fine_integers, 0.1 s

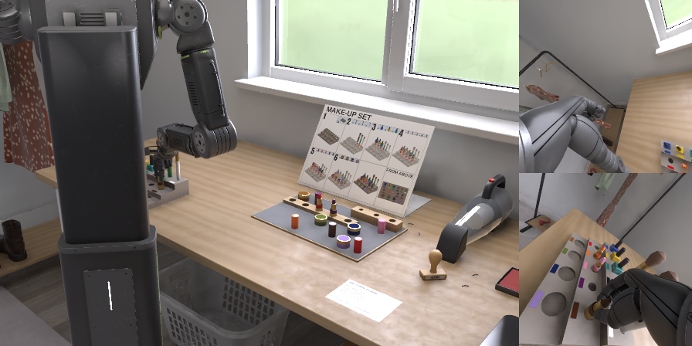R 394 -111 838, 2 3 -100, 96 29 3, 8, tips 13 29 105, 20 51 106, 5 48 105, -9 35 47, -18 35 43. L 547 32 1351, 0 0 -100, -100 0 0, 81, tips 13 10 103, 18 -89 104, 3 -90 105, -11 -90 102, -24 -88 86. Base. Camera -1330 -223 1511, 92 -12 -36, -13 -99 0
39398,-11093,83791,-18652,-25264,-655,785,1266,2902,10450,1994,5052,10560,467,4842,10479,-883,3547,4728,-1838,3537,4302,54669,3200,135111,22204,-22215,-42,8060,1267,1035,10330,1773,-8903,10426,334,-8952,10525,-1053,-9010,10210,-2365,-8787,8574,0,0,0

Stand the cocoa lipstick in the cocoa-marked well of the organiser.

39454,-11119,83055,-18654,-25269,-664,0,1439,4063,10065,1844,4256,10281,461,4438,10303,-900,3563,4715,-1794,3507,4326,54660,3184,135115,22205,-22215,-55,8060,1267,1035,10330,1773,-8903,10426,334,-8952,10525,-1053,-9010,10210,-2365,-8787,8574,11,28,-3
